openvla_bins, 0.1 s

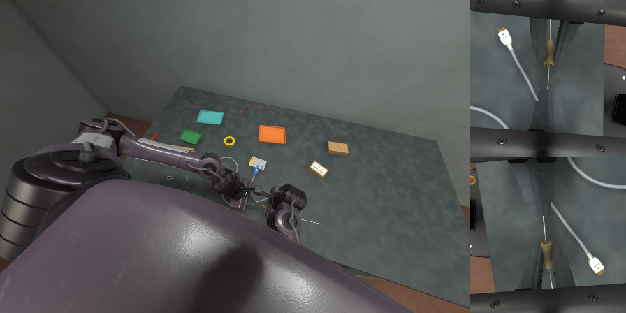R 132 202 674, -15 40 91, 29 -86 42, 12. L 71 188 683, 49 52 70, -29 85 -43, 0. Base. Camera 1566, 0 -51 -86

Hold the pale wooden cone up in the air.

136 118 117 133 131 133 0 135 116 118 134 132 133 0 128 128 128
